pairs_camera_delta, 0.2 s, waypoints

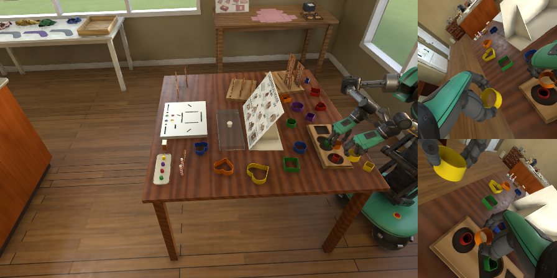R 659 20 1309, 4 74 67, -97 19 -15, 36, tips 15 22 124, 24 73 125, 6 73 125, -11 42 56, -22 42 51. L 648 62 1135, 2 73 68, 100 0 -3, 46, tips 15 -16 124, 24 -77 126, 6 -77 125, -10 -43 56, -22 -42 51. Base. Camera 1033, -3 -73 -68

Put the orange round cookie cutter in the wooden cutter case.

R: position x=+10 y=+28 z=-2 rotation rx=-0.2 ry=-0.1 rz=+0.0 grip=-15 thumb thumb_x=+0 thumb_y=+11 thumb_z=-2 index index_x=+0 index_y=-6 index_z=-1 middle middle_x=+0 middle_y=-6 middle_z=-2 ring ring_x=+0 ring_y=+0 ring_z=+0 little little_x=+1 little_y=+0 little_z=+1 | L: position x=+0 y=+0 z=+1 grip=-15 thumb thumb_x=+1 thumb_y=-12 thumb_z=-2 index index_x=+0 index_y=+6 index_z=-1 middle middle_x=+0 middle_y=+6 middle_z=-1 ring ring_x=+0 ring_y=+1 ring_z=+0 little little_x=+0 little_y=+0 little_z=+0 | base forward=+0 left=+0 turn_left=+0.0
